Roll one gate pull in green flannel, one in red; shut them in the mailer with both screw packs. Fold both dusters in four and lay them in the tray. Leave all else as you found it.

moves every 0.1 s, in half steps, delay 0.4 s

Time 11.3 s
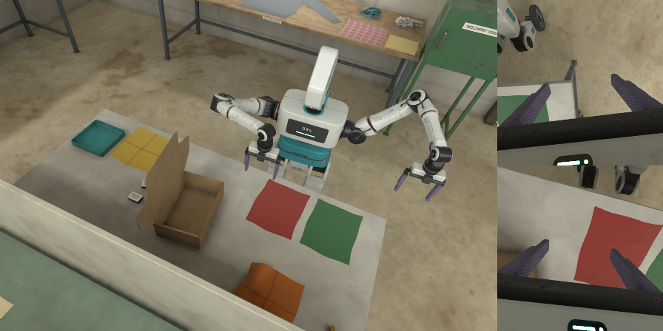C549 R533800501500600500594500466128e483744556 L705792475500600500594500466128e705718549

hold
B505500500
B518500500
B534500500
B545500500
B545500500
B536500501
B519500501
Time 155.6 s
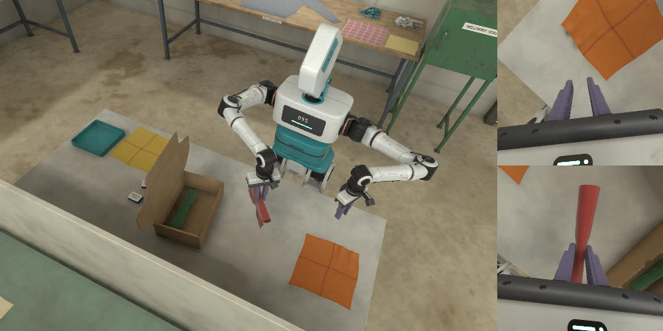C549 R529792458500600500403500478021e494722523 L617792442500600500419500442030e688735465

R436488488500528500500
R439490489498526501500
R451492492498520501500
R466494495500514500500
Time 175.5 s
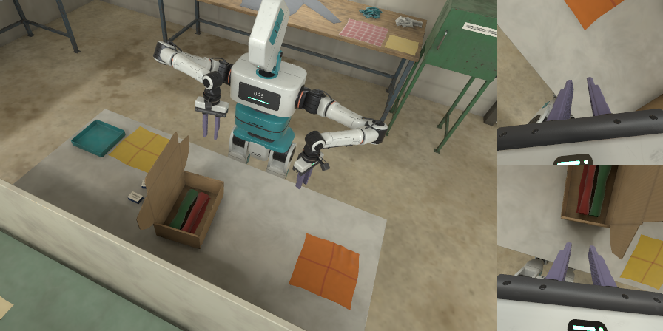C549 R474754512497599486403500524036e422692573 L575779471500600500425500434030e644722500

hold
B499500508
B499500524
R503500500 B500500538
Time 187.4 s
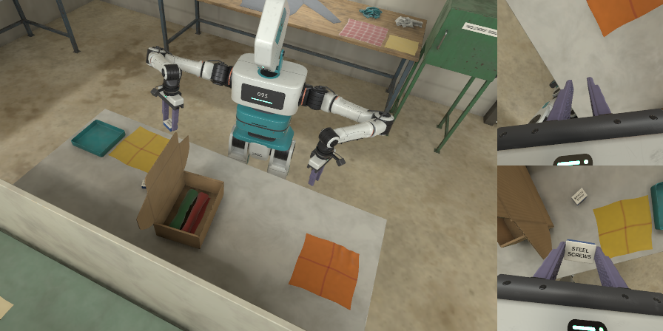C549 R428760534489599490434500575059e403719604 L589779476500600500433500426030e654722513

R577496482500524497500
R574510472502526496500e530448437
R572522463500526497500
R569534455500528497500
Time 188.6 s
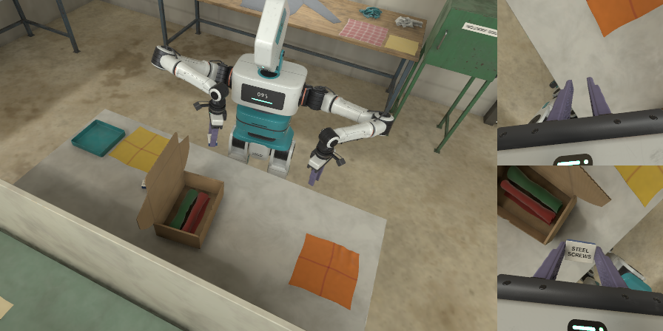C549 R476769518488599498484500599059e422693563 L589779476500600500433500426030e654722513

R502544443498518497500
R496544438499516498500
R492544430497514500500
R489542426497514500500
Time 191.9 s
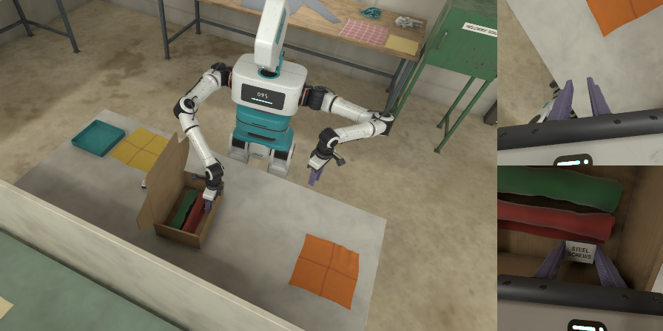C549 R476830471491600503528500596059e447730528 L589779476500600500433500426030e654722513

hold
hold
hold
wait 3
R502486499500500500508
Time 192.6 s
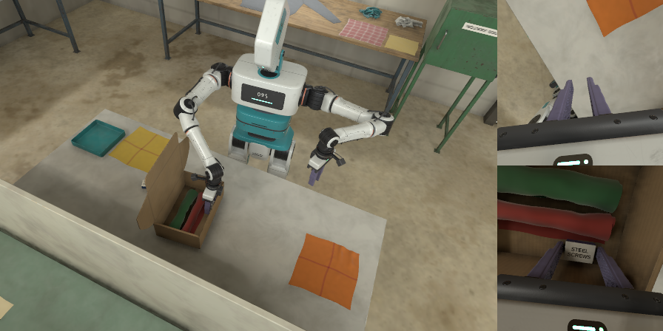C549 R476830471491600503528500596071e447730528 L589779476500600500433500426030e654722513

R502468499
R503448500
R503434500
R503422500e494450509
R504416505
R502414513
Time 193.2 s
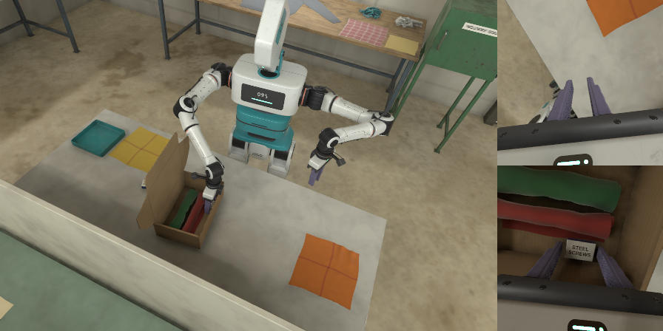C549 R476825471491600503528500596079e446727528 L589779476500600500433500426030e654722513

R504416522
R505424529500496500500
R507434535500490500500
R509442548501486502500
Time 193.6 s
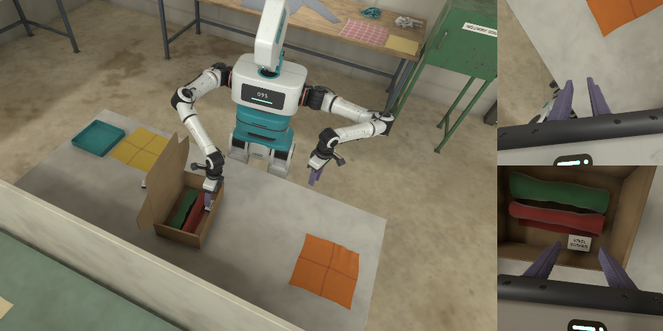C549 R477808472491600502527500596079e444716531 L589779476500600500433500426030e654722513

R511448562503480500500
R512454576503478500500
R513456583501478502500
R510460586501478502500
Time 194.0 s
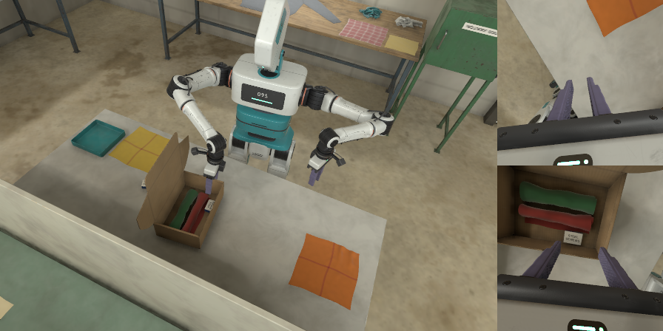C549 R478792479491600501523501597079e439706537 L589779476500600500433500426030e654722513

R507462585503476500500
R501460577503476500500e475472547
R495460566503476500500
R483456558503472500500
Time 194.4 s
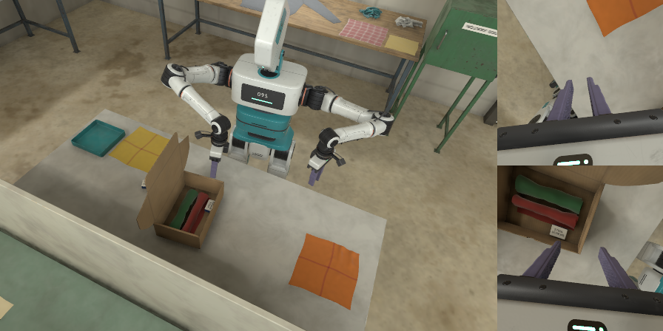C549 R480783493490599500509501600079e434700544 L589779476500600500433500426030e654722513

R471452555503468500500
R458450554502466499500
R448450557502464499500
R439450556503464500500
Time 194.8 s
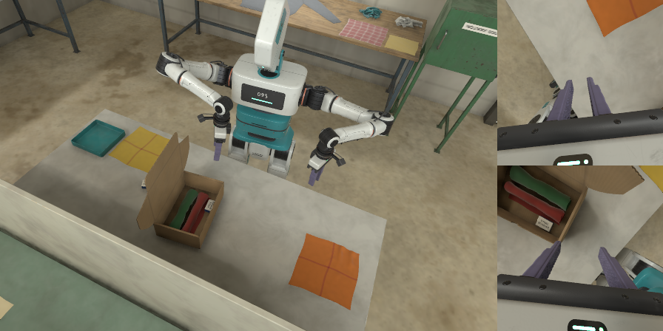C549 R481774510489599498490501600079e428694554 L589779476500600500433500426030e654722513

R434454552501464502500
R431464548501466502500
R429472542501466502500
R428484534503466500500
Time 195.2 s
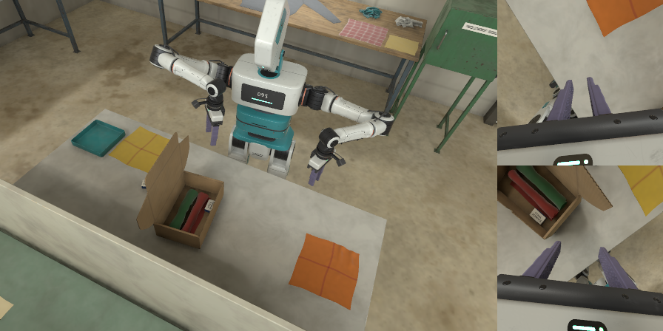C549 R470762524491599495462501593079e415696574 L589779476500600500433500426030e654722513

R429498526503466500500e479544558
R424512515503468500500e482546556
R416522508503468500500
R410532503504468499500
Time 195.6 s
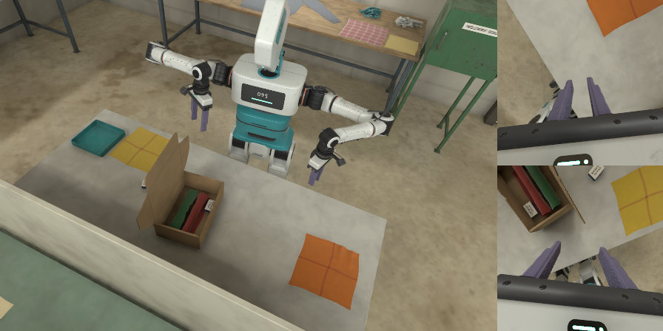C549 R457755532492599493442501581079e408703587 L589779476500600500433500426030e654722513

R410540498503470500500
R413546491503470500500
R418550484503468500500
R426554478503468500500
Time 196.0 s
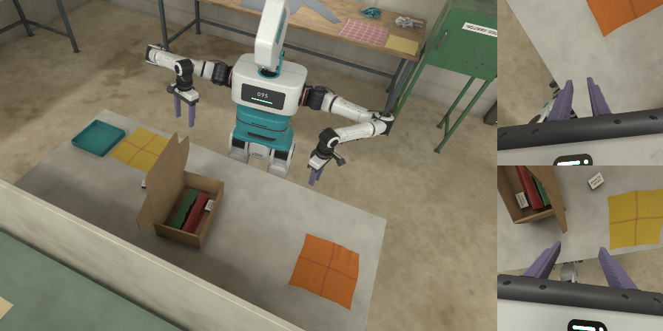C549 R438758537495600493421501562079e403717602 L589779476500600500433500426030e654722513

R437554473501470502500
R451554469501472502500
R466554465501476502500
R475554461501482502500
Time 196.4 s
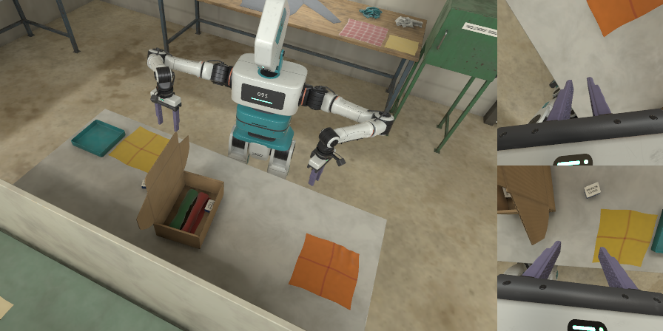C549 R420768534498600495409500541079e403724607 L589779476500600500433500426030e654722513

R479556458500486500500
R479560458500488500500e500488467
R477562457501488502500e501488459
R477564453501488502500
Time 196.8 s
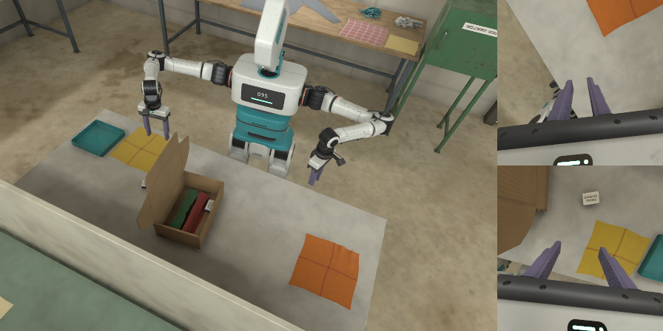C549 R410780528499600496403500523079e402724603 L589779476500600500433500426030e654722513

R479570453500486500500
R480572450500486500500
R480572450500488500500
R481570449500490500500
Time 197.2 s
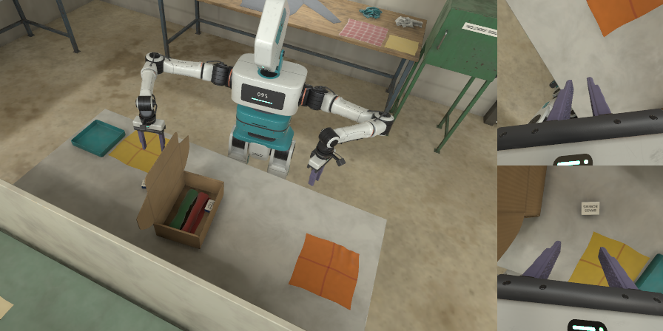C549 R406791520499600497401500514079e402722596 L589779476500600500433500426030e654723513

R484566452501490502500
R487554462501492502500
R491538472498494501500
R496518485
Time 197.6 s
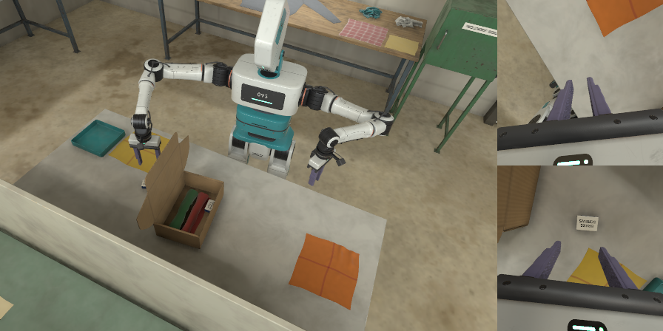C549 R401809508500600499400500503079e404725580 L589779476500600500433500426030e654723513

hold
hold
hold
R499508498
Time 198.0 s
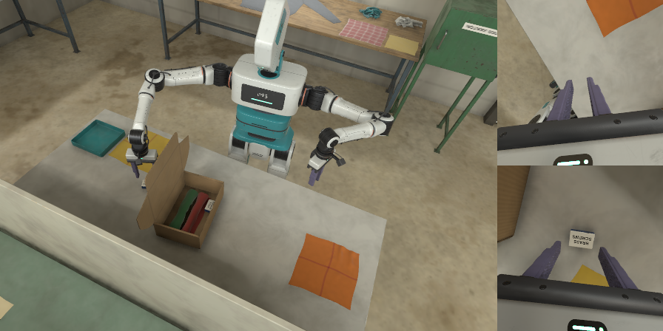C549 R398819501500600501400500498079e406728572 L589779476500600500433500426030e654723513

R499518498
R499528498
R499534496
R499538496
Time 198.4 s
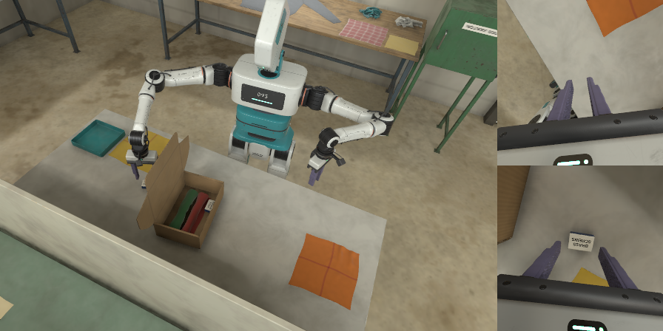C549 R398819500500600500400500498079e406729572 L589779476500600500433500426030e654723513

R498536494
R499530498
R499520498
R499510498
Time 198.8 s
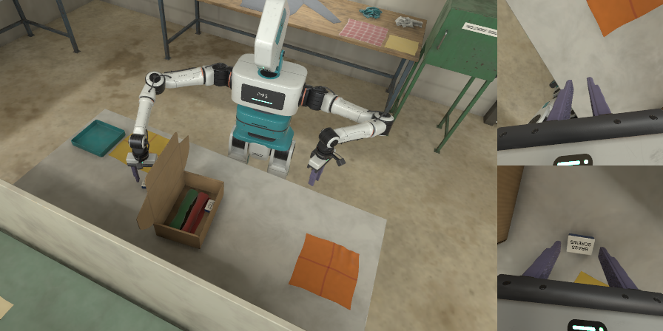C549 R398825500500600500400500498079e407731570 L589779476500600500433500426030e654723513

hold
hold
hold
R500500500500500500495
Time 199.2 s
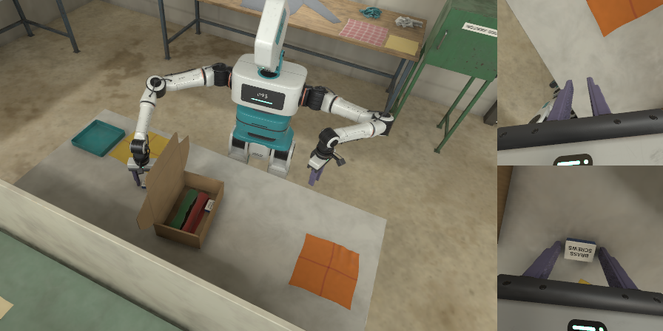C549 R397831499500600500400500498079e408734568 L589779476500600500433500426030e654723513

hold
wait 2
R500500500500500500495
hold
R500500500500500500495
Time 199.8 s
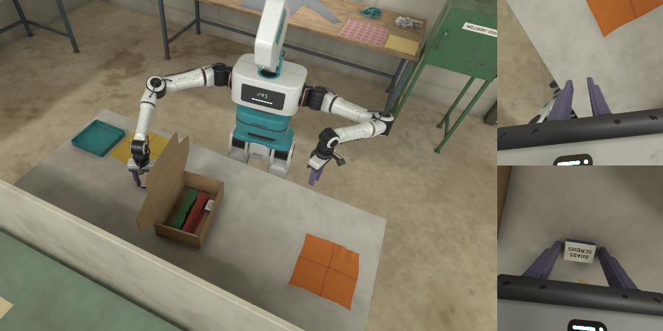C549 R397832499500600500400500498074e408734568 L589779476500600500433500426030e654723513

hold
R500500500500500500495
hold
R500500500500500500495
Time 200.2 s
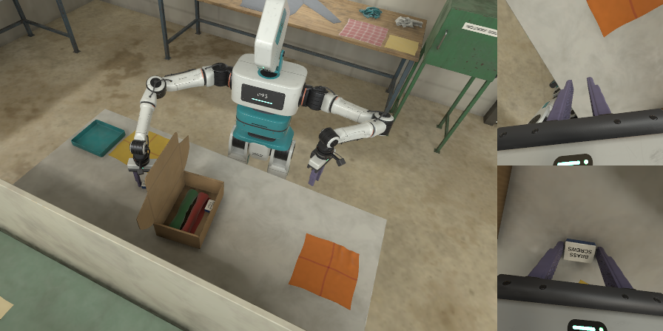C549 R397832499500600500400500497064e408734568 L589779476500600500433500426030e654723513

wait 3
R501486502
R501468504500502500500
R502448509500504500500e493472518
R504434512500504500500e491468522
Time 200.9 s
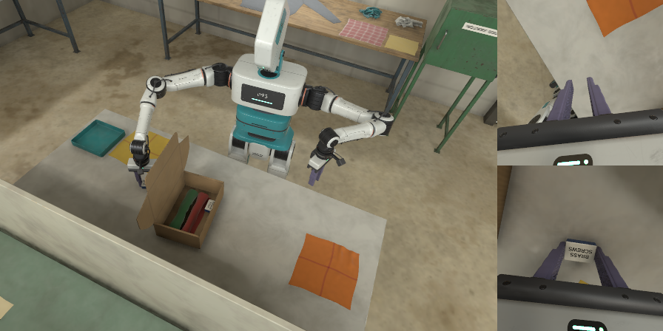C549 R397832499500600500400500497059e408734568 L589779476500600500433500426030e654723513

R506426515502504499500e492468529
R507424520502506499500e491472532
R510422523500510500500e492470539
R512424529500514500500
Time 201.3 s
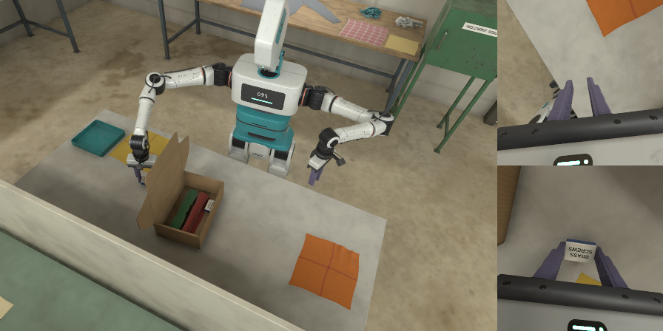C549 R398821501499600499400499500059e406729572 L589779476500600500433500426030e654722513

R515426534499516498500
R517426540499518498500
R522428546500518500500
R525428549500518500500
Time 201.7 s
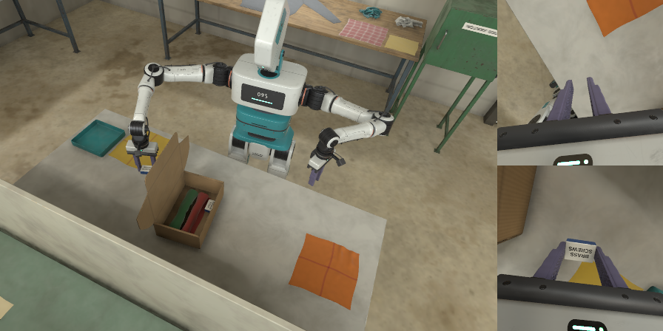C549 R400807505499600499400499505059e405724578 L589780476500600500433500426030e654722513

R527432549500518500500
R529434551499520498500
R530438553499520498500
R532442549500518500500
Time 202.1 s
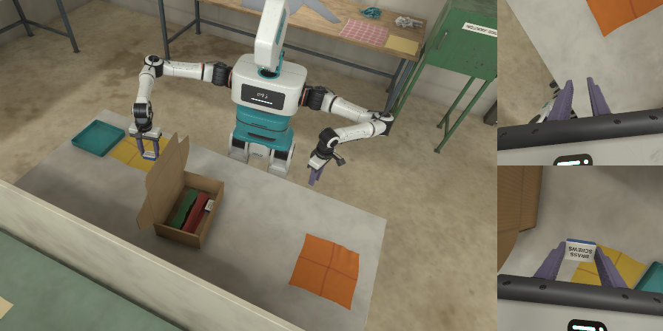C549 R404788515499600497402499520059e403721592 L589779476500600500433500426030e654723513

R531446544500518500500
R532452539500520500500
R540456533500522500500
R551458527500526500500
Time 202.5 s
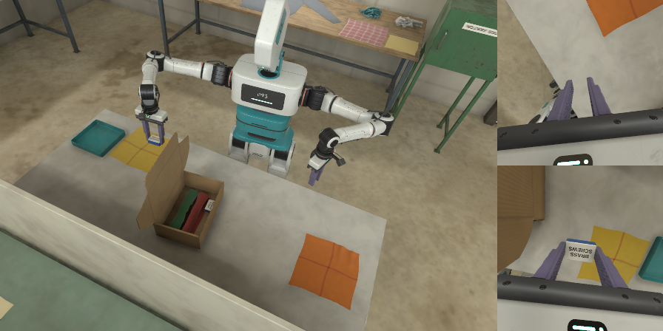C549 R411775526498600495406500534059e402722603 L589779476500600500433500426030e654723513

R564460522500526500500
R578460516500526500500e504466485
R586464510498528501500
R591468504498528501500
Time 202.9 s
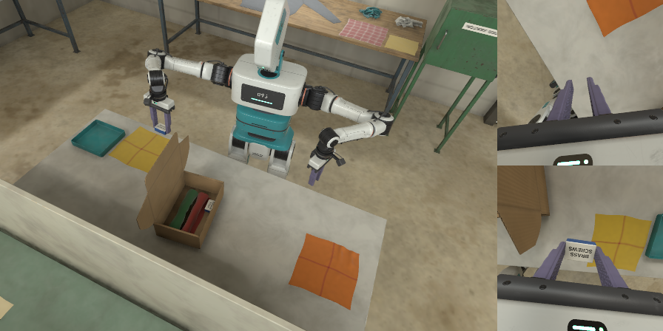C549 R418766533497600495412499547059e403722606 L589779476500600500433500426030e654723513

R592474498499526498500
R588480491499526498500
R579490485499528498500
R573500477500528497500e523450447
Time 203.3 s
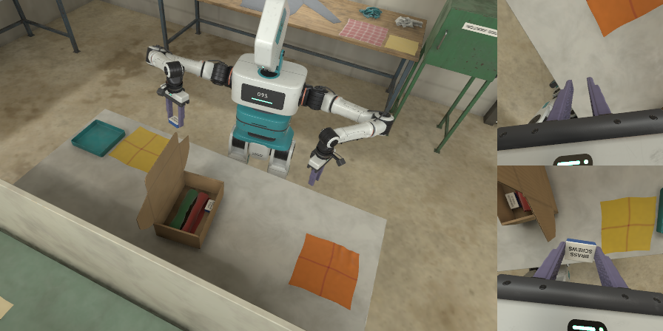C549 R437757537493600494426499567059e404714601 L589779476500600500433500426030e654722513

R569512468500528497500e527452442
R566522458499530498500e531460434
R563534450499530498500e533468427
R561544444500530497500e538476424
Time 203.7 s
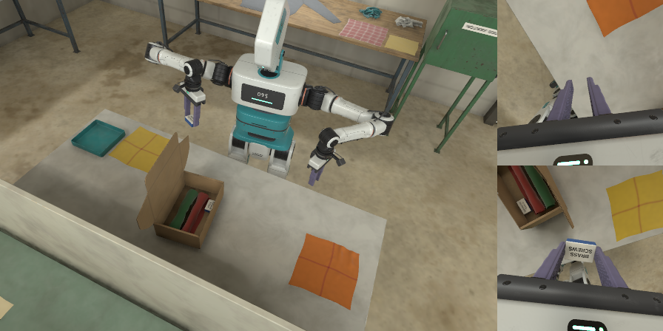C549 R455754534492600495441499581059e408703589 L589779476500600500433500426030e654723513

R557550439499530496500
R552554436498530497500
R545554433499528498500
R539554435499528498500
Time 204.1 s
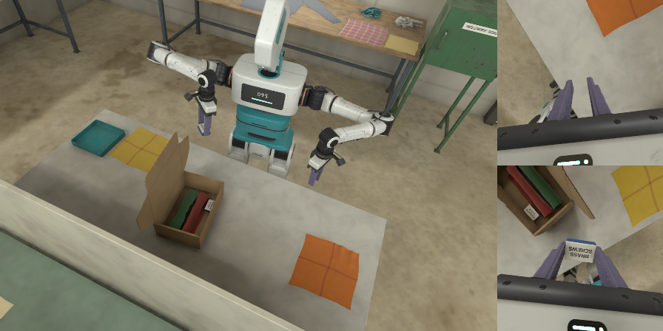C549 R468761524492600498461499592059e416695573 L589779476500600500433500426030e654722513

R527550437497530500500
R514546439497530500500
R506540438498524497500
R497536432499516496500
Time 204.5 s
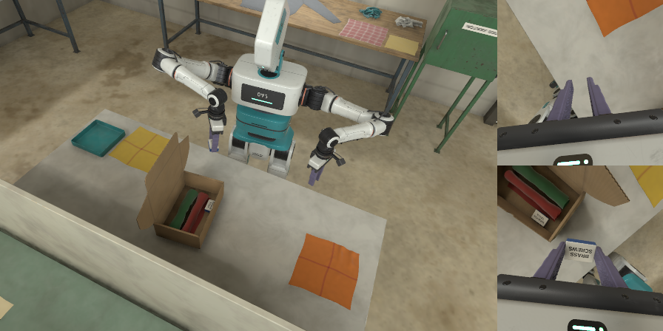C549 R479773510492600500482499598059e425695557 L589779476500600500433500426030e654723513

R490530424498514497500
R489528416498514497500
R484526409498514497500
R480528407498514497500
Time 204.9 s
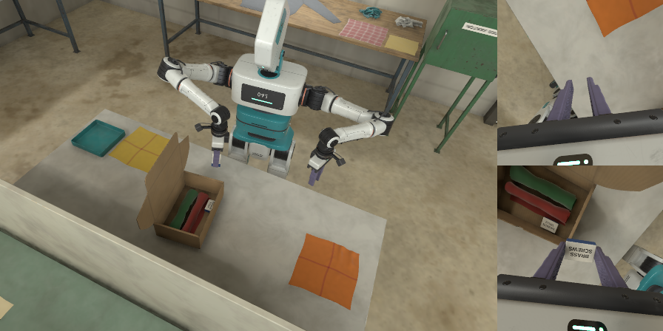C549 R481781499493600500499499600059e430698549 L589779476500600500433500426030e654723513

R478528408498514497500
R478528411498514497500
R480532420496516498500
R482536430496514498500
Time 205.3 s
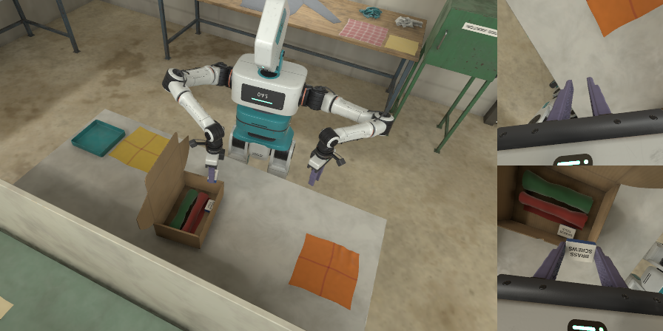C549 R478787480496600501510499599059e436705540 L589779476500600500433500426030e654723513

R485540444497512500500
R487546457497510500500
R490560470497506500500
R490574477
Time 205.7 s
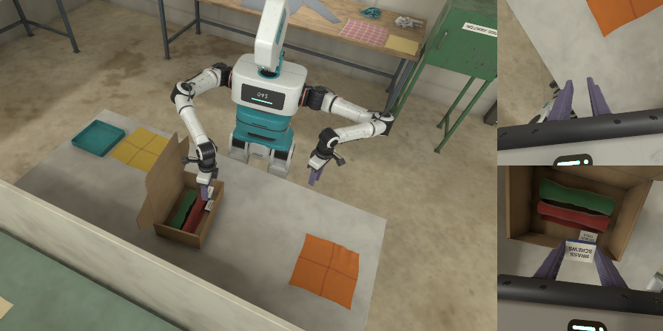C549 R474794462499600501522499598059e445714531 L589779476500600500433500426030e654723513

R494584485
R496586491
R499578496
R500568497
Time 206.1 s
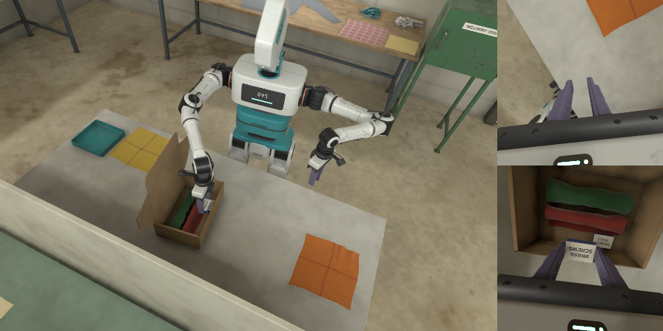C549 R471808453500600500528500596059e454727525 L589779476500600500433500426030e654723513

R499554498
R500538500
R500518500
hold
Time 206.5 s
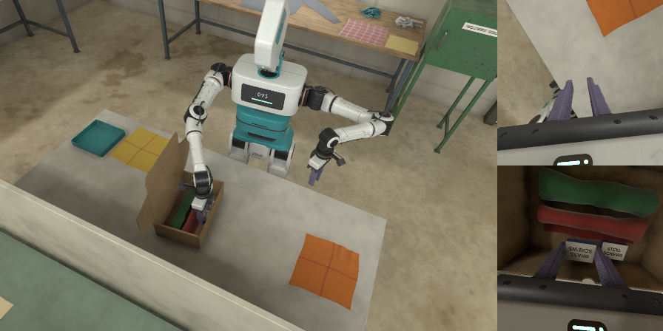C549 R470825452500600500528500596059e459738524 L589779476500600500433500426030e654723513

hold
R500502500
R500502500500500500511
hold
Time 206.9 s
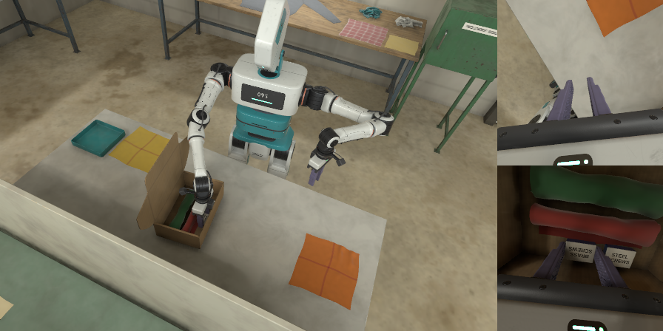C549 R470830452500600500527500596059e460742523 L589779476500600500433500426030e654723513

R500500500
hold
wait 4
R500484500
R500468500
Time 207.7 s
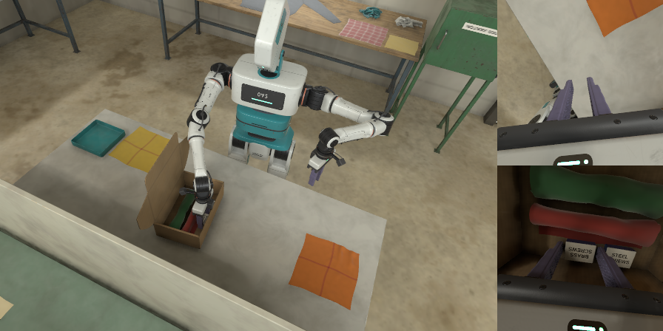C549 R470830452500600500527500596070e460742523 L589779476500600500433500426030e654723513

R501448502
R504436502
R504428505
R505426506502498499500e488448504
R506426511502486499500
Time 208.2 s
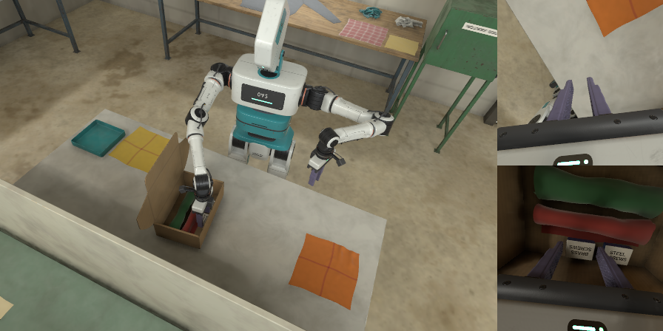C549 R470826452500600500528501596070e459739524 L589779476500600500433500426030e654723513

R508428517500472500500
R508432524500466500500
R509432531502466499500
R512434539503466500500
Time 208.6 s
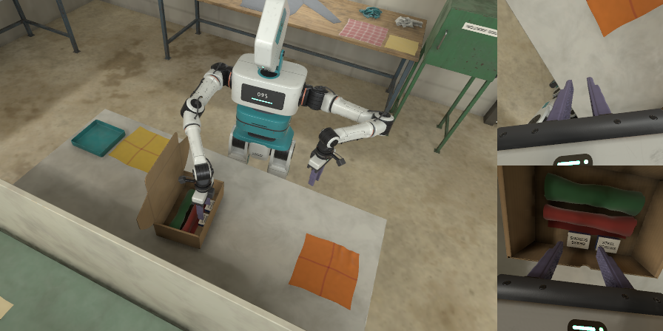C549 R471810453500600500526500597070e455729525 L589779476500600500433500426030e654722513

R514438542501466502500
R515444544500468500500
R514450545502472499500
R511464537502478499500
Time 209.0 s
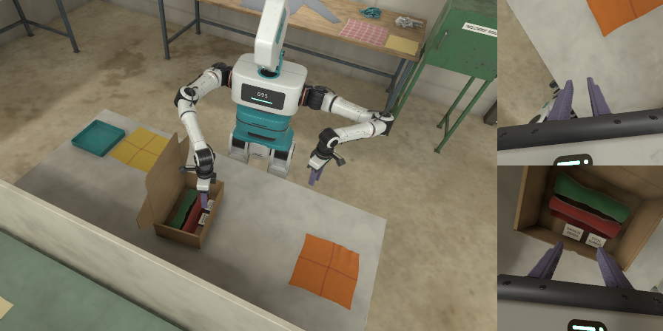C549 R474793460500600500498500600070e447715530 L589779476500600500433500426030e654722513

R508476527502486499500
R505488514503492500500
hold
R500500500
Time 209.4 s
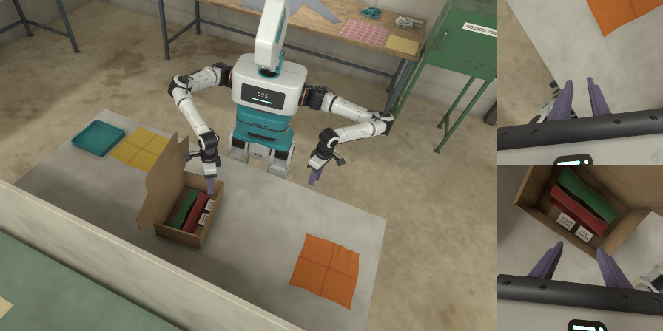C549 R476783468500600499478501598070e442709534 L589779476500600500433500426030e654722513

hold
hold
hold
R502498503500494500460
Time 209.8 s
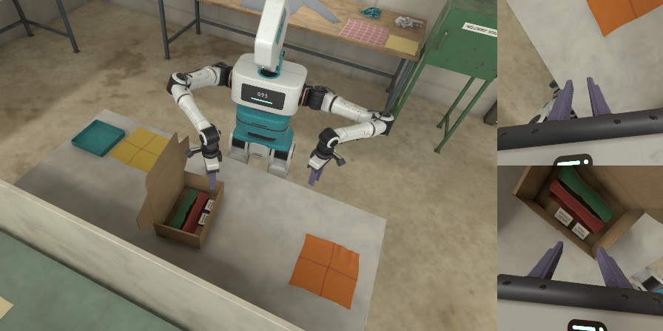C549 R477781471499600500473500596070e440707536 L589779476500600500433500426030e654722513

R502494506500486500500
R501490512500478500500
R502486516500472500500
R503484518500466500500
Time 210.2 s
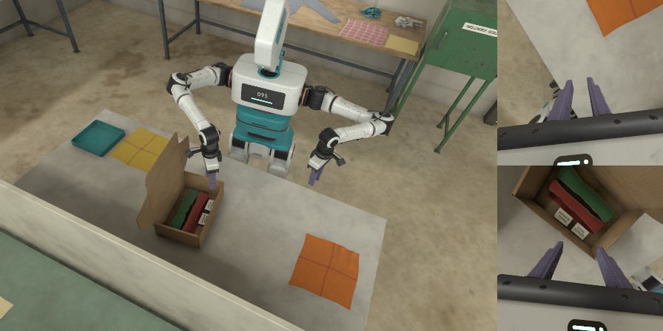C549 R477781471500600500473500596070e440707536 L589779476500600500433500426030e654722513

R502484516500462500500
R502486519500462500500
R502486519502462499500
R500484517502462499500
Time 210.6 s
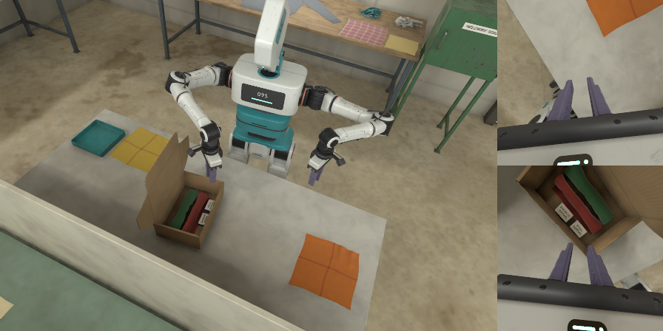C549 R478778474499600500452500588030e438705538 L589779476500600500433500426030e654722513

R500484520500462500500
R499486518500462500500
R499486518500462500500
R499486518500462500500
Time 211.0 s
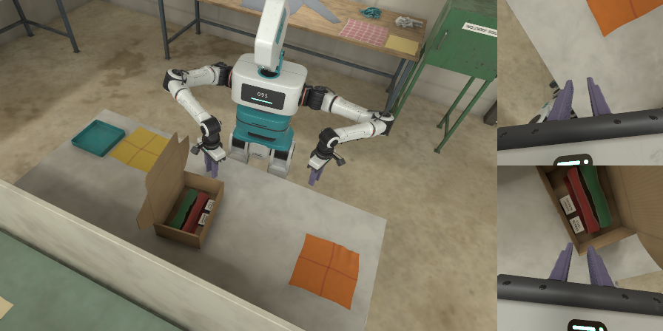C549 R478774478500600500429500570030e436705540 L589779476500600500433500426030e654722513

R499486518500462500500
R498488517502462499500
R496488518503462500500e493494510
R496488518501462502500
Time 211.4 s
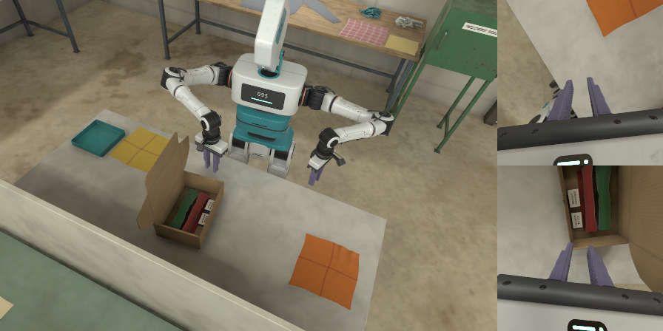C549 R478772482500600499413500550030e433704542 L589779476500600500433500426030e654722513

R496486518500462500500
R498488517500462500500
R495488516500462500500
R495488516502462499500
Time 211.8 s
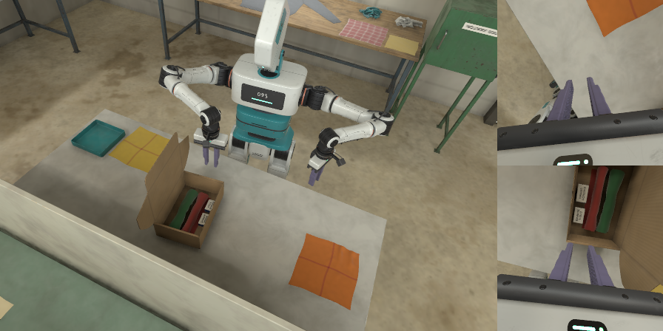C549 R477768486499600500402499519030e431703545 L589780476500600500433500426030e654723513

R495488516502464499500
R493490518500464500500
R492488519500462500500
R490486520500462500500
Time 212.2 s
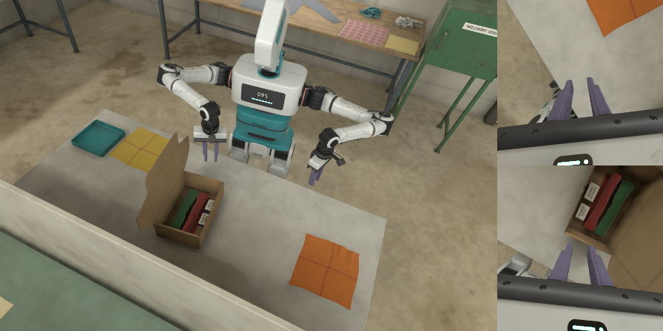C549 R476765490500600500401500490030e428704547 L589779476500600500433500426030e654722513

R490488520500462500500
R490488520501462502500
R490488520501462502500
R489488518500462500500e489496516
